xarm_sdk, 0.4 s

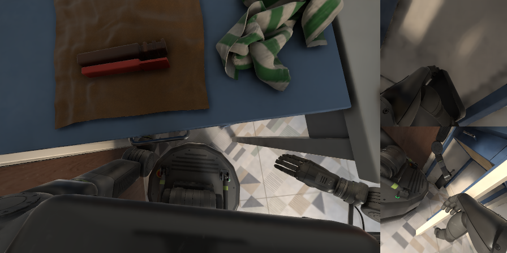R 200 -355 438, 8 19 -98, 38 90 21, 50, tips 15 14 124, 21 79 125, 4 79 125, -13 79 122, -27 82 110. L 528 387 302, 76 60 -23, 62 -79 -1, 96, tips 14 26 116, 22 -117 117, 5 -116 120, -12 -115 118, -29 -110 98. Base. Head 5 55. Camera 303 5 969, 7 5 -100, 7 -100 -5
right.set_servo_cartesian([200.1, -354.6, 437.6, 167.9, 0.0, 157.0])
right.set_gripper_position(443)
right.move_thumb(14.7, 14.1, 124.3)
right.move_index(21.1, 79.0, 125.2)
right.move_middle(4.1, 79.2, 125.4)
right.move_ring(-12.5, 79.4, 121.8)
right.move_little(-27.4, 81.6, 109.7)
left.set_servo_cartesian([527.7, 386.7, 301.5, -176.6, -76.8, 34.9])
left.set_gripper_position(850)
left.move_thumb(14.5, 26.2, 116.2)
left.move_index(22.0, -116.7, 117.0)
left.move_middle(4.9, -115.6, 120.3)
left.move_ring(-11.7, -115.2, 117.5)
left.move_little(-28.5, -110.4, 98.1)
base.move(0.0, 0.0, 0.0)
head.move(5.0, 54.9)

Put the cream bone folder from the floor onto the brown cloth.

right.set_servo_cartesian([200.0, -354.6, 437.5, 167.9, 0.0, 157.0])
right.move_thumb(14.7, 13.8, 124.3)
right.move_index(21.0, 79.1, 125.2)
right.move_middle(4.2, 78.9, 125.3)
right.move_ring(-12.5, 79.6, 121.8)
right.move_little(-27.3, 81.8, 109.6)
left.set_servo_cartesian([520.8, 382.8, 302.9, -175.6, -76.2, 38.0])
left.move_thumb(11.5, 9.2, 122.2)
left.move_index(21.0, -95.7, 124.0)
left.move_middle(5.0, -101.8, 122.4)
left.move_ring(-11.5, -102.8, 121.3)
left.move_little(-28.5, -110.5, 98.4)
